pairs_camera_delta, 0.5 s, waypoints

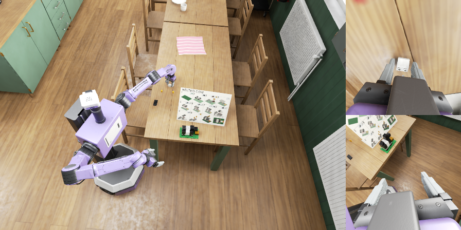R -101 268 1421, 48 10 87, 61 68 -41, 94. L -25 -299 2175, -4 54 84, 83 48 -27, 46. Base. Camera 2431, 4 -55 -84

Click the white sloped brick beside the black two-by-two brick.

R: position x=+0 y=+0 z=+0 | L: position x=+0 y=+3 z=+4 rotation rx=+0.0 ry=+0.0 rz=-0.1 grip=-40 | base forward=+0 left=+0 turn_left=+0.0
